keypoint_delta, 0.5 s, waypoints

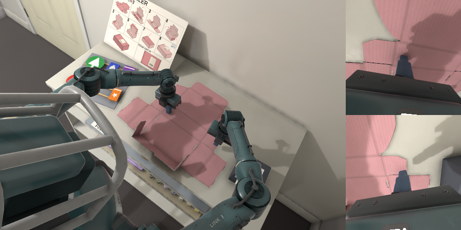R 271 923 441, -1 100 4, 87 3 -50, 0. L 69 953 609, 11 99 -9, 77 -15 -62, 0. Base. Camera 968, 8 85 52, 100 -9 0

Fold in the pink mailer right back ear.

R524533497500501498504501487 L500508500505499498498500504
